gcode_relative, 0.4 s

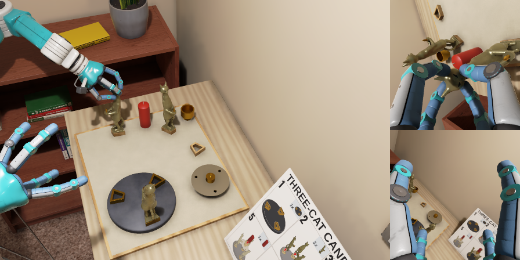R 404 -171 483, 74 67 -7, 63 -73 -25, 126, tips 0 -73 123, 72 0 123, 0 72 123, -72 0 123. L 503 305 187, 69 -18 -70, -65 -59 -48, 21, tips 0 17 121, 17 0 121, 0 -17 121, -17 0 121. Base. Camera 555 -640 1024, 14 66 -74, 98 -18 2

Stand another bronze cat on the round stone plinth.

T2 G91 G1 X-0.2 Y-0.3 Z1.4 A0.0 B0.0 C0.0 S6.2
